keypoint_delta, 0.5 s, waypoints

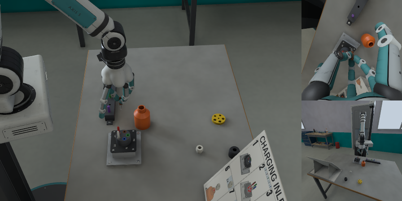R -129 849 917, 0 100 1, 95 1 -30, 4, tips 0 -10 146, 89 -29 145, 7 8 146, -6 8 146, -90 -29 145. Base. Camera 1035, -2 69 73, 100 3 0

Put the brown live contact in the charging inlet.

R510538449506499500494499495t500520486i501500500m489485488r511485488l500500500 B500500500
